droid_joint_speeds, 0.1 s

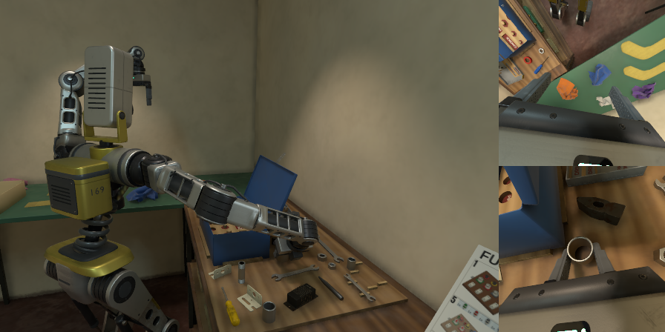R joints 98 113 -121 76 -38 68 -102, 255 -575 42, 50 50 -71, 70 -71 0, 41. L joints 165 18 -137 63 -26 116 -150, 360 182 536, 0 0 -100, 0 100 0, 110. Torso joints 396. Base. Camera -601 -870 549, 87 44 -22, 45 -89 2

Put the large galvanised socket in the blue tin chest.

[-0.30, 0.07, 0.78, 0.04, -0.26, 0.66, 0.21, 0.72, -0.01, -0.02, 0.00, -0.03, 0.00, 0.01, -0.01, 0.00, -0.004, 0.000, 0.000, 0.00]
